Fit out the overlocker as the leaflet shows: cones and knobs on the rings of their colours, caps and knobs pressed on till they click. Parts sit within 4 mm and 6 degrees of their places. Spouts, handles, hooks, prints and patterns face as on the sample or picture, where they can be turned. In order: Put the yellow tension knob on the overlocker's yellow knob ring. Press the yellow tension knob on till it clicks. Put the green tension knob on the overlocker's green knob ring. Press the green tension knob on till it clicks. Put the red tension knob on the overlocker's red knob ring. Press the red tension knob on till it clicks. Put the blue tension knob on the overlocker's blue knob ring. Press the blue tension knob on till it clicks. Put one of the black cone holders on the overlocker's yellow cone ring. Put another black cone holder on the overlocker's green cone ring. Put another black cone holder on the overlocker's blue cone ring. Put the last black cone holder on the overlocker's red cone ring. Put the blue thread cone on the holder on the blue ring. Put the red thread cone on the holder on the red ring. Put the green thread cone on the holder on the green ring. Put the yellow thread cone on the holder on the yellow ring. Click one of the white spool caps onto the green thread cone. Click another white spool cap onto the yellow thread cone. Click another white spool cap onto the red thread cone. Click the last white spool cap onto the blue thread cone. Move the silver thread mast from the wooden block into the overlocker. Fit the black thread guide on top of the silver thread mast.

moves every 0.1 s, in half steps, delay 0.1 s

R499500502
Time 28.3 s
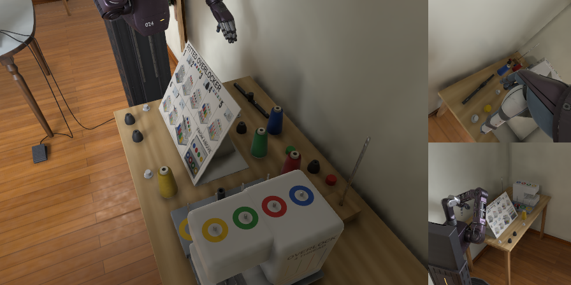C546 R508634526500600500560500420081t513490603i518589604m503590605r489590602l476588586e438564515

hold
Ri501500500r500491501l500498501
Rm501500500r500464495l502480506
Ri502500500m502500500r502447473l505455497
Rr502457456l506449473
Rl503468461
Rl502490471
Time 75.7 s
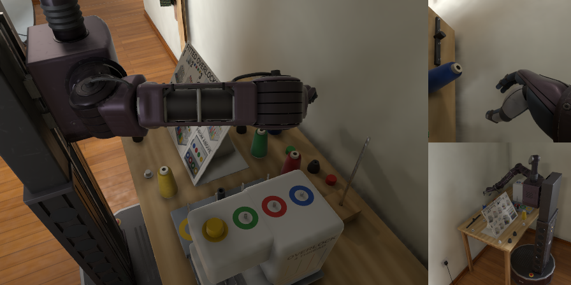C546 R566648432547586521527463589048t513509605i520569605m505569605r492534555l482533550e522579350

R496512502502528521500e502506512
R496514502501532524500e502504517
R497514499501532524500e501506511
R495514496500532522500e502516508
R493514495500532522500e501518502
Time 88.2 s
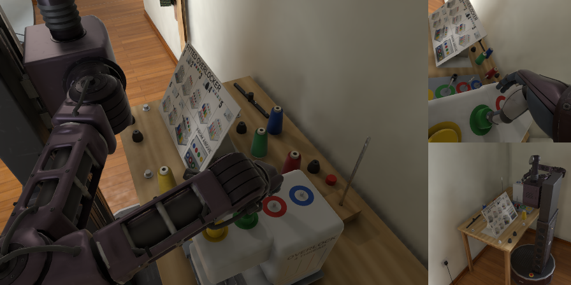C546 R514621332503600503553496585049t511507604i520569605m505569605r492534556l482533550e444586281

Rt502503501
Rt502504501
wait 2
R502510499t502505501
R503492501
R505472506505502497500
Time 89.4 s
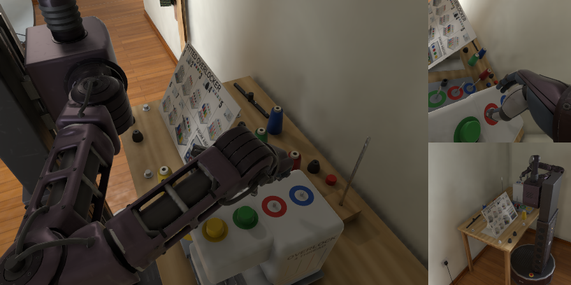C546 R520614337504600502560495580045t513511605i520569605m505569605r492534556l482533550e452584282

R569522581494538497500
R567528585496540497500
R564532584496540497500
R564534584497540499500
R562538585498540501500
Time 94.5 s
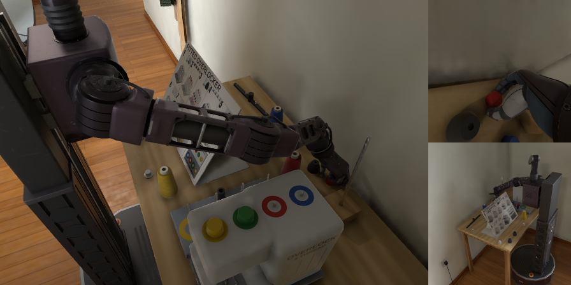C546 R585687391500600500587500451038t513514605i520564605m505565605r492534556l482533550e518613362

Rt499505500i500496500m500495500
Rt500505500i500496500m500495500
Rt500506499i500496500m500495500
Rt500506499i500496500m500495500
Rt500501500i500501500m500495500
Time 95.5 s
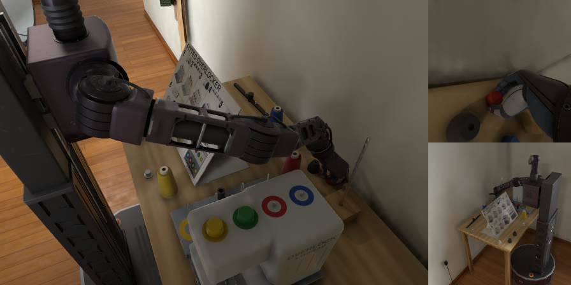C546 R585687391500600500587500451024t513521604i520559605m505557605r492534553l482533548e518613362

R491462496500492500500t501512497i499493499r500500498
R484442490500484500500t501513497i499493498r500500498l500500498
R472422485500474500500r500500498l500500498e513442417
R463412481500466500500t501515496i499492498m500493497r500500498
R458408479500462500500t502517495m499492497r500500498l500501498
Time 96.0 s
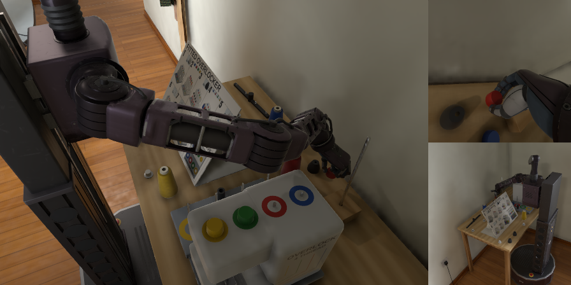C546 R581672388501600500594499466024t513521604i520559605m505557605r492534550l482533545e520602345

R457408477500460500500i499491498r500501498
R457410477501460502500
R457414477499460503500m500492497l500501499
R455414478498460501500e471450427
R454416477500460500500r499501499
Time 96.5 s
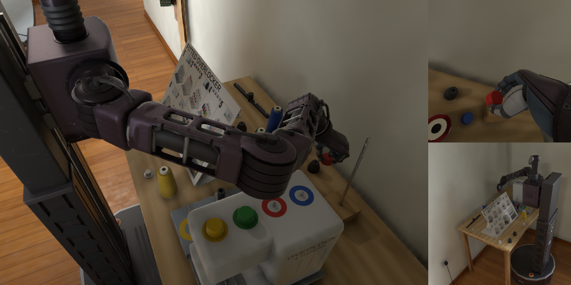C546 R570649382501600500600499501023t513522604i520559605m505556605r492535548l482535543e514590324

R451416476501460502500
R451418476501460502500
R449422475500460500500
R445424472500460500500
R443428469500460500500
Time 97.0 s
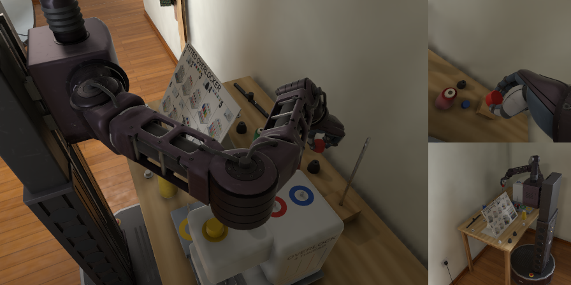C546 R559631376501600500595499531023t513522604i520559605m505556605r491535547l482535543e506584310

R440432468501460502500
R436440463501460502500
R433446458500460500500
R433454449500460500500
R433464440501460502500
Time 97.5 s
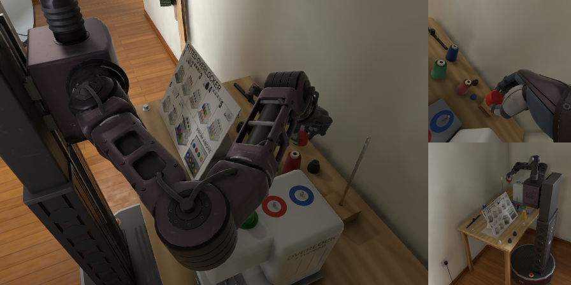C546 R543616366502600500578498562023t513522604i520559605m505556605r491535547l482535543e491583296

R439476430501460502500
R446484422501460502500
R457492414500460500500
R464500408500460500500
R473510408500462500500
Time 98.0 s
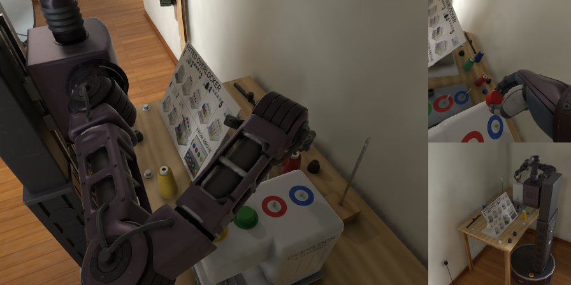C546 R529612347501600501552498585023t513522604i520559605m505556605r491535547l482535543e471588286

R479522416501466502500t500517495m500493498r500501499e450498486
R488532443499478503500e466484491
R495534473498490501500e479484495
R500526491
hold
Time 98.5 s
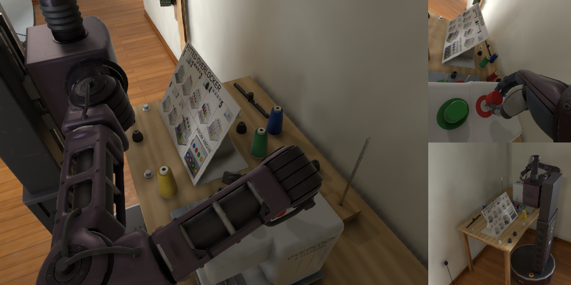C546 R525618332501600502534498594023t511522604i520559605m505557605r491536547l482535543e460588283

hold
Rt503516495m500492497
R499500503
R499500503500498500500
hold
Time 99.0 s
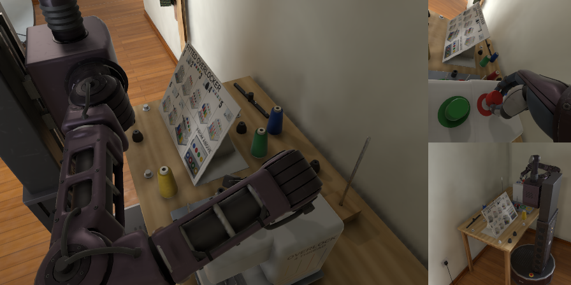C546 R525619331501600502533498594023t512522604i520559605m505557605r491536547l482535543e460588283

hold
hold
hold
R502500504
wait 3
R503508501501500502500
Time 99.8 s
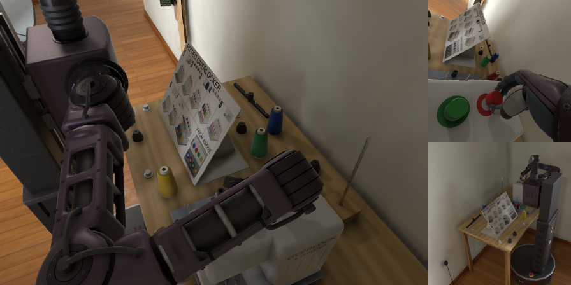C546 R525619331501600502533498594023t512522604i520559605m505557605r491536547l482535543e460588283

R504516500502500504500
R504520498
R500520500
R499520503
R499518503
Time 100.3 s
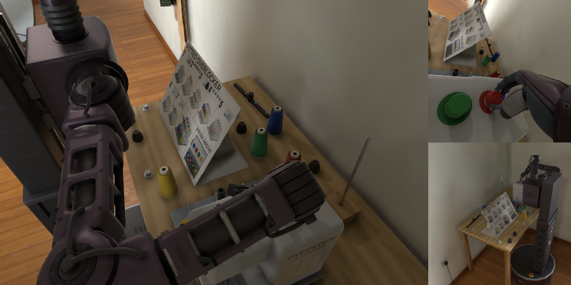C546 R526623331499600503533498594023t512522604i520559605m505557605r491536547l482535543e460588283

R499512503
hold
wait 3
R501502502t501508498i499495499m500497499
Rt500500501i500499500m500499500
Rt500498500i500502500m500502500
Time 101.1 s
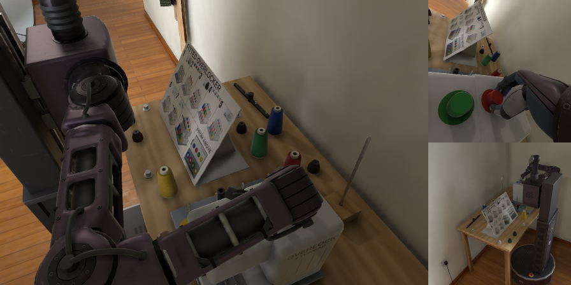C546 R526625331499600503533498594023t512521604i520558605m505556605r491536547l482535543e460588283

Rt500496500i500504500m500504500
R499500503t500490500i500511500m500512500r500500501l500500501
R499496503t500490500r500497503l501498502
R499482503i500506500r500498505l500498504
R500470504i500501500r500499503l500499503
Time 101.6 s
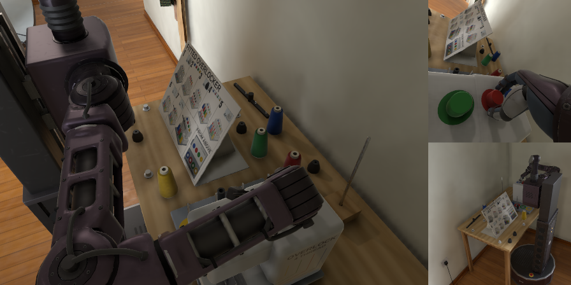C546 R526625331499600503533498594042t512512604i520568605m505566605r491535548l482534544e460588283

R502466508t501499500r500500502l500500502
R502472512r500501503l500500501
R506482524504500498500l500500501
R508494532506500499500r500500503l500500501
R506504533506500499500l501500501
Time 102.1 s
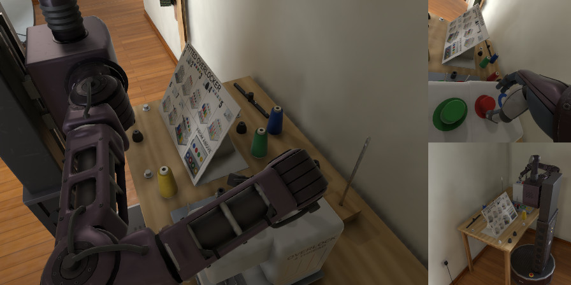C546 R527619333499600503533497594047t513509604i520569605m505568605r492535553l481533547e462587283

R506510529505500497500l501500501
R502518517l500500501
R501522506r500500501l500500501
R499524503l500500501
R501530502
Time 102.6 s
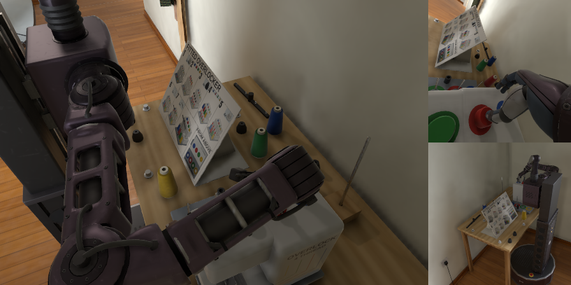C546 R528621338501600507533493594047t513509604i520569605m505568605r492534555l482533549e464587283

R503530501501500502500l500500501
Rt501502501
hold
Rt501503502
hold
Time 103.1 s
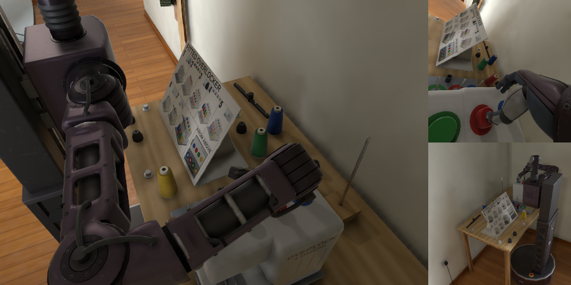C546 R528621339501600505534495594048t512508604i520569605m505568605r492534556l482533550e465587284

Rt501503502
Rt501504501
hold
Rt501504501
R500522500
R500508500t501504501
R502492499
